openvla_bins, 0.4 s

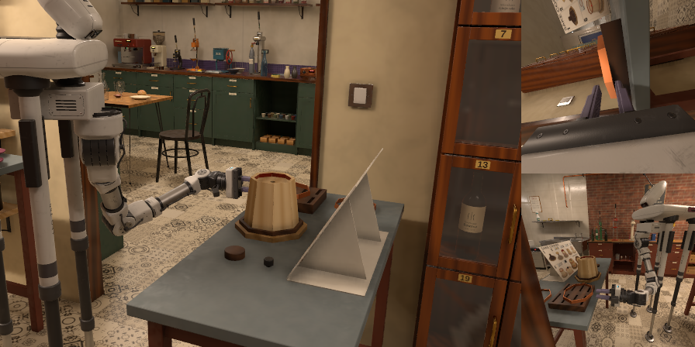R -10 44 1826, 93 10 -34, 0 96 27, 26. Base. Camera 587, 3 -96 -27

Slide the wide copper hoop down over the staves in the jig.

137 130 124 127 130 128 61 128 128 128
